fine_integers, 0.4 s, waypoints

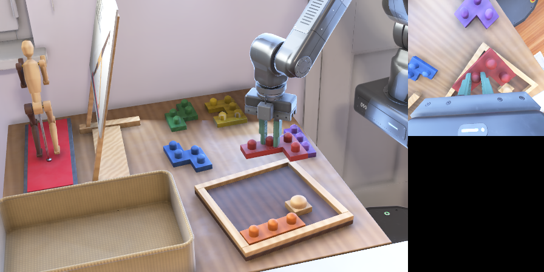R 536 52 113, 0 0 -100, -66 75 0, 21. Camera 1135 1130 863, -32 -80 -51, -92 39 -5
53644,5186,11265,11010,-29423,37,2076

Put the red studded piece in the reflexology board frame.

52478,10542,11335,4201,-31143,16,0
